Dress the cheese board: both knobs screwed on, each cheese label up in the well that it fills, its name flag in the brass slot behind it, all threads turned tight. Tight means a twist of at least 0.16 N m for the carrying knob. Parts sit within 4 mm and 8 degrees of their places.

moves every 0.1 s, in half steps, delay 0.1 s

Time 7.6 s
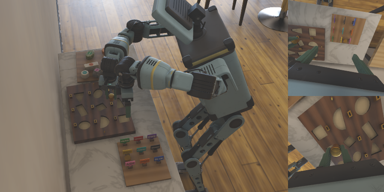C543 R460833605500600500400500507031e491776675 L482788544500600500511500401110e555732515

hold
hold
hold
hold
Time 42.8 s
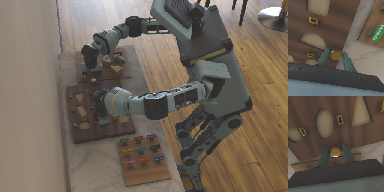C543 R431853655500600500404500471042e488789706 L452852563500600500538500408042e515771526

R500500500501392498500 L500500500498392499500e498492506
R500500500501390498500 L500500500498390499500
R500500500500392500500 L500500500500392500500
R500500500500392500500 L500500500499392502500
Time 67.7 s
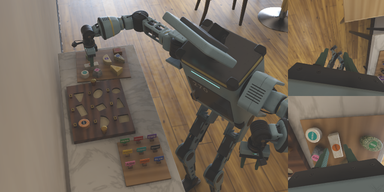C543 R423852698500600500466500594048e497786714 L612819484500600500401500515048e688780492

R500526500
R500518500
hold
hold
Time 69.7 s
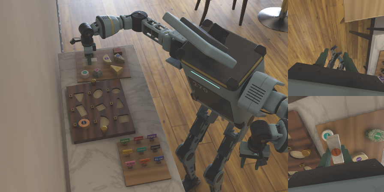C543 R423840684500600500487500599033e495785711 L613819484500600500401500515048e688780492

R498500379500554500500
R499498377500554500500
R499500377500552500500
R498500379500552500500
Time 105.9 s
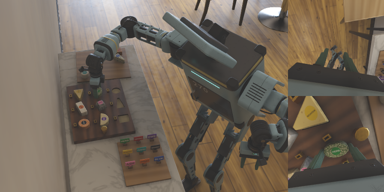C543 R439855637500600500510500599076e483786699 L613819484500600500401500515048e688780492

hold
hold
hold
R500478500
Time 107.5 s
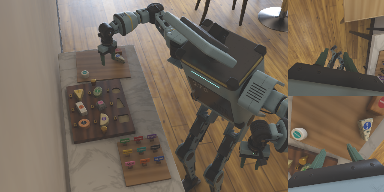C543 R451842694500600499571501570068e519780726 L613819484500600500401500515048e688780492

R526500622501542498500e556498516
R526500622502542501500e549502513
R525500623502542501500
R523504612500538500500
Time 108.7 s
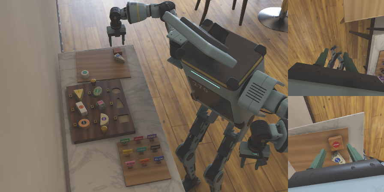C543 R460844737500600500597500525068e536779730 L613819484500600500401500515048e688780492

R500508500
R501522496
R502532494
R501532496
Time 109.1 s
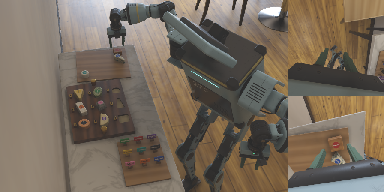C543 R461847737500600500597500525068e536779730 L613819484500600500401500515048e688780492

R501532498
R500534500e500520500
R500532500e500520500
R499526502e498510499
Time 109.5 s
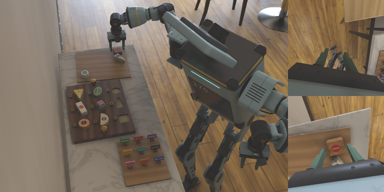C543 R461854737500600500597500525068e535782730 L612819484500600500401500515048e688780492

R499516502
R500508500
hold
hold
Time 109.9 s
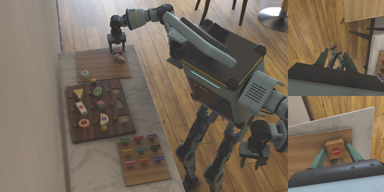C543 R461857737500600500597500525068e535784730 L612819484500600500401500515048e688780492

R500500500500500500475
hold
hold
hold
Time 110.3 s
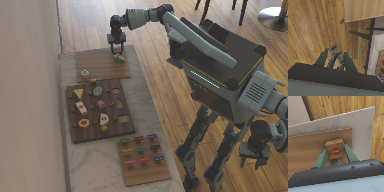C543 R461857737500600500597500525051e535784730 L612819484500600500401500515048e688780492

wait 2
R500454500
R501412492500498500500
R506410453500486500490e514474501
R507436406500472500500
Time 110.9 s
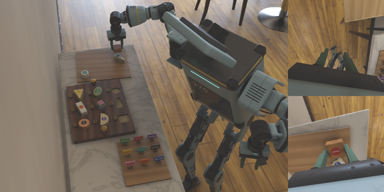C543 R461845735500600500596500526051e537779730 L612819484500600500401500515048e688780492

R507466378500462500500
R508490370498460499500e488494497
R507500365498460499500e475504497
R510500364498460499500e464506494
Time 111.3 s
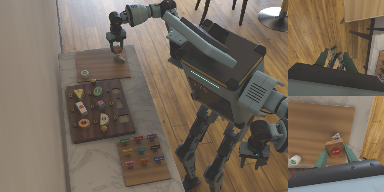C543 R462839710500600500586500551051e535777730 L612819484500600500401500515048e688780492

R513500363500460500500e452504490
R513502363500460500500e441504486
R514500366498460499500e429506479
R514500366498460499500e420510473
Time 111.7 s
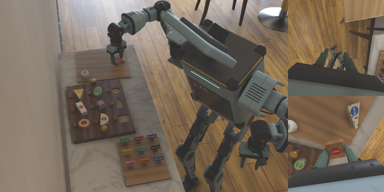C543 R464839684500600501570500572051e527778728 L613819484500600500401500515048e688780492

R516500367500460500500e409512462
R516500365500458500500e402514453
R517498367498460499500e400514442
R518498365498460499500e395518427
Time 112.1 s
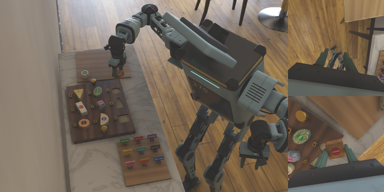C543 R467839655500600501545499589051e508780720 L612819484500600500401500515048e688780492

R521500369500460500500
R522500367500460500500
R524500368500460500500
R522500367498460499500
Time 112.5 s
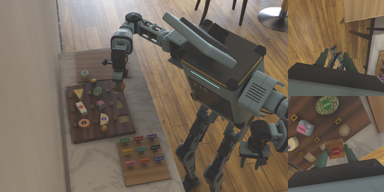C543 R471839627500600501517499599051e485784702 L612819484500600500401500515048e688780492

R523500369498458499500e432514371
R524504372499460502500e445510371
R521516397499468502500
R515530429500478500500
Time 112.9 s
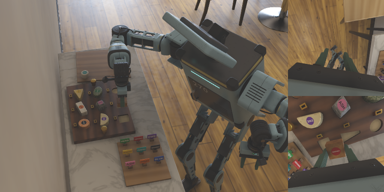C543 R476840599500600500486500599051e470788675 L612819484500600500401500515048e688780492

R505522465498488499500
R502508490
hold
hold
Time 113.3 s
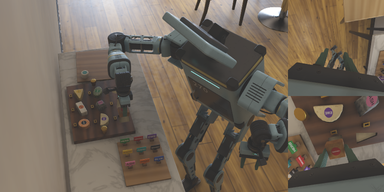C543 R478844589500600500476500597051e467790665 L612819484500600500401500515048e688780492

R501518503
R500536504
R500542504
R499534502
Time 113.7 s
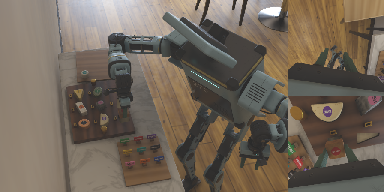C543 R478848589500600500476500597051e467792665 L612819484500600500401500515048e688780492

R499526502
R500522500
R500518500
R500514500
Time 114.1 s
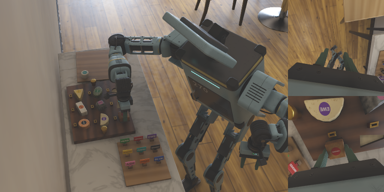C543 R478854590500600500476500597051e468794666 L612819484500600500401500515048e688780492

hold
R500502500
hold
hold
R500500500500500500511
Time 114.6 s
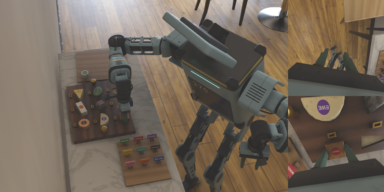C543 R478856590500600500476500597051e468795666 L612819484500600500401500515048e688780492

hold
hold
hold
R500478500
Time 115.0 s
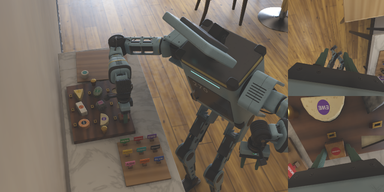C543 R478856590500600500476500597062e468795666 L612819484500600500401500515048e688780492

R500438500
R496424526500506500497
R488446575500518500500
R482474611500526500500
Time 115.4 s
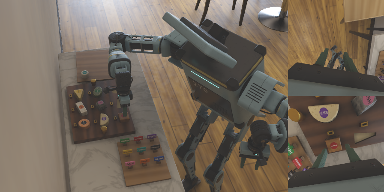C543 R477844593500600500479500598059e468791668 L613819484500600500401500515048e688780492

R480492623500528500497
R482500624501528498494
R482502622503528499500
R484500623502528501497
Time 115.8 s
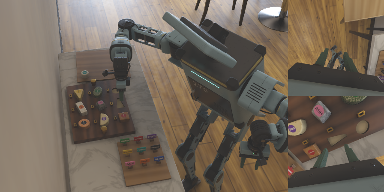C543 R473842620500600500500500600053e479787693 L612819484500600500401500515048e688780492

R484500623500526500500e593474598
R484500625500526500497e598480585
R486500623501528498500e601482576
R487500622501528498500e601480565
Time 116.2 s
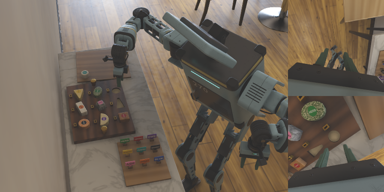C543 R470842646500600500520500598047e499781714 L612819484500600500401500515048e688780492

R488500624500528500500e597482549
R489500622502528501497e592484540
R491502623502528501500e586488532
R491500623500528500500e579492524
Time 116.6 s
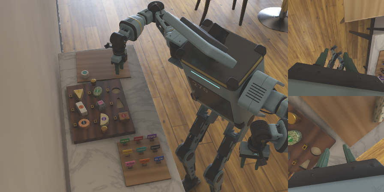C543 R468842673500600500540500592044e520777726 L613819484500600500401500515048e688780492

R492498624500528500500e569492516
R492500624501526498500e556494511
R493502622503526499500e546496507
R493504611502526501500e536500506
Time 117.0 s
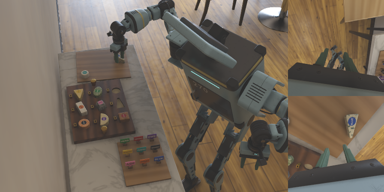C543 R466842703500600500560500580044e537776730 L612819484500600500401500515048e688780492

R496508588500520500500e525500503
R497508557500512500500e512502503
R499506525502506501500
hold
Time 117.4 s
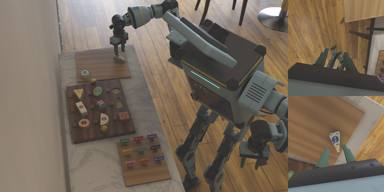C543 R466844716500600499568500573044e540776730 L612819484500600500401500515048e688780492

R501500498
hold
R500506500
R500520500
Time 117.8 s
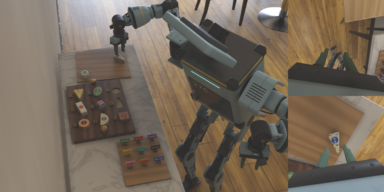C543 R466844716500600500568500573044e540776730 L613819484500600500401500515048e688780492

R500530500500498500500
R500532500
R500532500
R500534500e494514500
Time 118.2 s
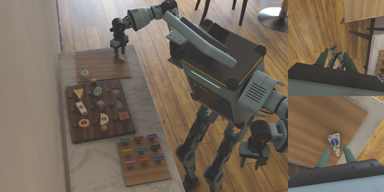C543 R466851716500600500568500574044e539777730 L612819484500600500401500515048e688780492

R498532499
R500526500
R500516500
hold
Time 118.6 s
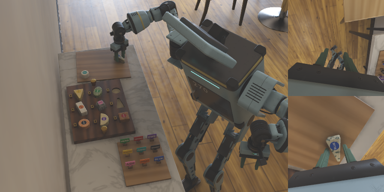C543 R466856716500600500568500574044e538779730 L612819484500600500401500515048e688780492

hold
R500500500500500500476
hold
hold
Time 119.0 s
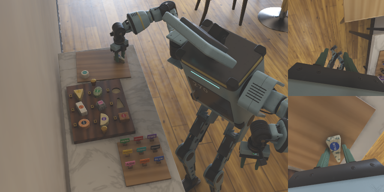C543 R466857716500600500567500574033e538779730 L612819484500600500401500515048e688780492

hold
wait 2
R500458500500500500490
R500418494500496500500e513482501
R504412463500472500500e509482499
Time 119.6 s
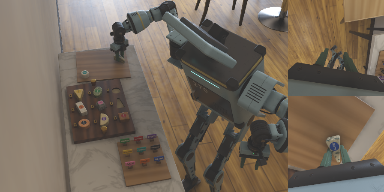C543 R466854716500600500568500574027e539778730 L612819484500600500401500515048e688780492

R505432427500446500500e494486498
R506462403501428498500e477496498
R505486394501420498500e464500494
R505500393500418500500e454504491
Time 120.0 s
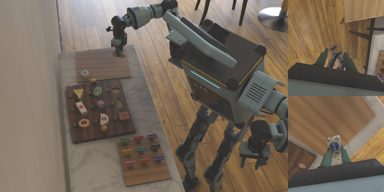C543 R467839703500600501538500592026e538775730 L613819484500600500401500515048e688780492

R506500391498418499500e450508491
R506498391498418499500e440508487
R506500391500418500500e432510482
R505500393500418500500
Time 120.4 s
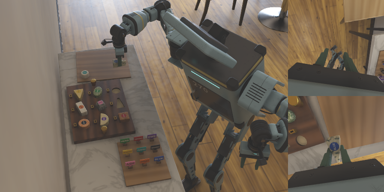C543 R468839679500600500478500598026e527776728 L613819484500600500401500515048e688780492

R505500393498418499500
R506500391498420499500
R506500391500420500500
R506498391500418500500
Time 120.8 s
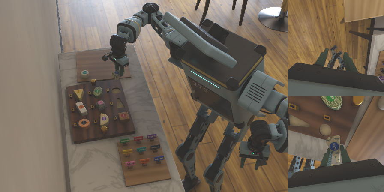C543 R469839656500600500426500567026e509778721 L612819484500600500401500515048e688780492

R505500393500418500500
R506502391500418500500
R507504395500422500500
R506516414500436500500
